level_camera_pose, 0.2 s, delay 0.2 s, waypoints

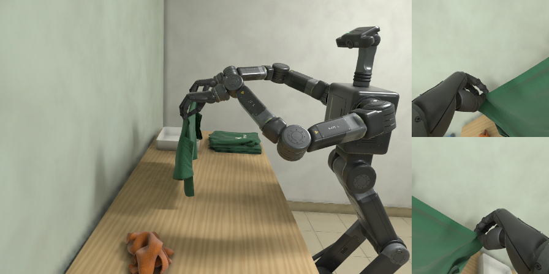R -44 276 1584, -44 90 2, -90 -44 5, 0, tips 12 50 120, 24 54 125, 4 59 127, -13 50 122, -27 52 110. L -62 277 1173, -44 90 2, 90 44 -4, 0, tips 21 -50 121, 31 -58 126, 4 -53 124, -13 -50 121, -28 -52 109. Base. Camera 678, 1 29 96, 100 -5 0
R489569646456590502410456505000t500500500i500500500m500500500r500500500l500500500 L485569543456590502590544496000t500500500i500500500m500500500r500500500l500500500 B500500500

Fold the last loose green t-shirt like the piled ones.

Rt508525485i496482491m501486493l500501500 Lt500474484i489519490m500507496r500498500
